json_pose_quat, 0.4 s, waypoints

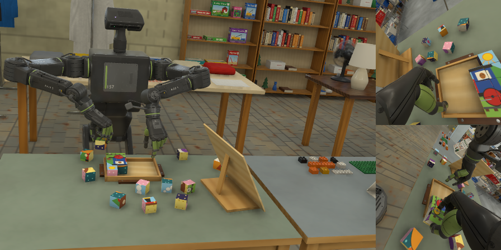R 447 -122 102, 1 -1 -100, 33 94 -1, 22, tips 15 20 124, 15 71 125, 7 43 69, -10 41 61, -21 40 55. L 537 63 91, -23 -6 -97, -94 -25 24, 34, tips 15 -13 125, 15 -81 126, 6 -43 74, -10 -40 66, -21 -39 59. Base. Camera 2012 -311 742, -89 32 -33, 30 95 11
{"right": {"position": [0.447, -0.122, 0.102], "rotation": [0.004, 0.167, 0.986, -0.004], "gripper": 0.022, "thumb": [0.015, 0.020, 0.124], "index": [0.015, 0.071, 0.125], "middle": [0.007, 0.043, 0.069], "ring": [-0.010, 0.041, 0.061], "little": [-0.021, 0.040, 0.055]}, "left": {"position": [0.537, 0.063, 0.091], "rotation": [0.096, 0.787, -0.605, -0.074], "gripper": 0.034, "thumb": [0.015, -0.013, 0.125], "index": [0.015, -0.081, 0.126], "middle": [0.006, -0.043, 0.074], "ring": [-0.010, -0.040, 0.066], "little": [-0.021, -0.039, 0.059]}, "base": [0.000, 0.000, 0.000]}

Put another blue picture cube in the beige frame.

{"right": {"position": [0.463, -0.073, 0.103], "rotation": [0.005, 0.417, 0.909, -0.004], "gripper": 0.008, "thumb": [0.015, 0.025, 0.123], "index": [0.016, 0.066, 0.124]}, "left": {"position": [0.517, 0.163, 0.091], "rotation": [0.082, 0.874, -0.476, -0.048], "little": [-0.021, -0.039, 0.060]}}
